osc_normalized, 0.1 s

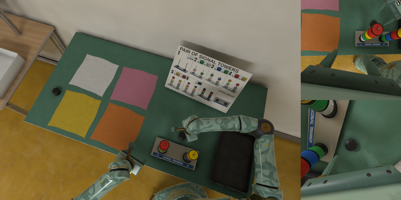R 489 -94 905, 0 0 -100, 100 -2 1, 73. L 437 200 1045, 26 -31 -91, -74 -67 1, 79. Base. Camera 342 155 2005, 34 -10 -94, -28 -96 0

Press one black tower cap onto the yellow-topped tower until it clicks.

[0.005, 0.013, -0.059, 0.000, 0.000, 0.000, -0.33, 0.002, 0.078, 0.014, 0.040, 0.040, 0.013, -0.44, 0.000, 0.000, 0.000]
